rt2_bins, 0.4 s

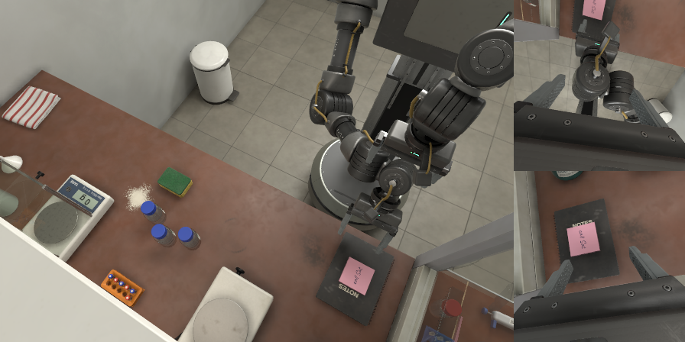R 623 31 103, 57 0 -82, 0 -100 0, 96. L 527 13 340, 0 0 -100, 0 -100 0, 110. Camera 919 -80 952, -36 -25 -90, -50 87 -4

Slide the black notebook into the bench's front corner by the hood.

1 128 128 128 128 128 128 33 128 128 128 128 128 128 0
